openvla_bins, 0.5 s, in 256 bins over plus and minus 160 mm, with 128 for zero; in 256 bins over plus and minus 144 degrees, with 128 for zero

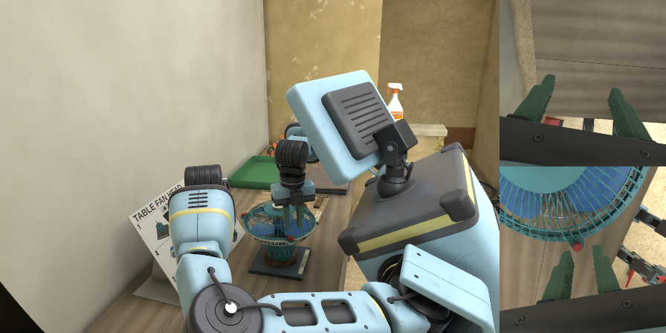R 122 161 997, 6 94 34, 98 -12 16, 25. L -77 228 778, 7 94 33, 45 -32 83, 66. Base. Camera 692, -6 -94 -33

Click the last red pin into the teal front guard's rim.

169 74 148 128 128 128 57 128 128 128 128 128 128 153 128 128 128
